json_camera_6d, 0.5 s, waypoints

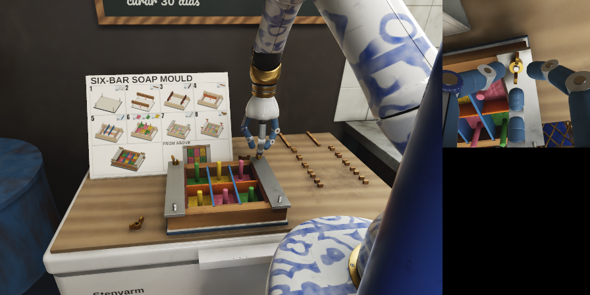R 107 -4 815, -1 89 46, 83 26 -49, 27, tips 0 -22 147, 18 11 147, -18 11 147. Base. Camera 1336, 1 -89 -46
{"arm": {"position": [0.107, -0.004, 0.815], "rotation": [0.557, -0.382, 0.738, 0.831, 0.262, -0.491], "gripper": 0.027, "thumb": [0.000, -0.022, 0.147], "index": [0.018, 0.011, 0.147], "middle": [-0.018, 0.011, 0.147]}, "base": [0.000, 0.000, 0.000]}

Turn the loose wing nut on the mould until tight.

{"arm": {"position": [0.109, -0.003, 0.816], "rotation": [-0.511, -0.401, 0.761, 0.860, -0.233, 0.454], "gripper": 0.027, "thumb": [0.000, -0.022, 0.147], "index": [0.018, 0.010, 0.147], "middle": [-0.019, 0.011, 0.147]}, "base": [0.000, 0.000, 0.000]}
